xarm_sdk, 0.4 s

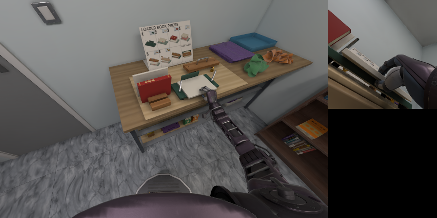R 629 -253 46, 88 32 -34, 34 5 94, 12, tips 13 24 104, 21 48 105, 8 49 104, -9 36 47, -18 35 42. Base. Camera 124 -4 529, 61 -1 -80, -2 -100 0
arm.set_servo_cartesian([628.8, -252.9, 46.1, 109.8, -3.8, 108.7])
arm.set_gripper_position(126)
arm.move_thumb(13.2, 24.3, 104.3)
arm.move_index(20.8, 48.4, 104.9)
arm.move_middle(8.3, 49.4, 104.1)
arm.move_ring(-8.9, 36.3, 47.1)
arm.move_little(-18.5, 35.4, 42.4)
base.move(0.0, 0.0, 0.0)

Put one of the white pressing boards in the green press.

arm.set_servo_cartesian([629.5, -252.0, 43.9, 110.3, -3.8, 108.7])
arm.set_gripper_position(338)
arm.move_thumb(12.7, 18.3, 104.4)
arm.move_index(20.0, 63.6, 104.9)
arm.move_middle(5.7, 61.9, 105.0)
arm.move_ring(-8.9, 33.8, 52.5)
arm.move_little(-17.5, 33.2, 48.0)
